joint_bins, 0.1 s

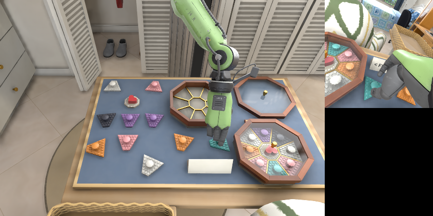R joints -8 33 70 -39 77, 386 -494 55, 15 7 -99, 46 -89 1, 20, tips 15 22 125, 15 71 126, 6 43 74, -10 40 66. Torso joints 901. Base. Camera 521 -885 604, -46 47 -75, 71 70 1

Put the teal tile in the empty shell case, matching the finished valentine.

129 127 124 132 127 50 128 130 128 128 126 128 128 128 128 128 128 128 128 128 128 128
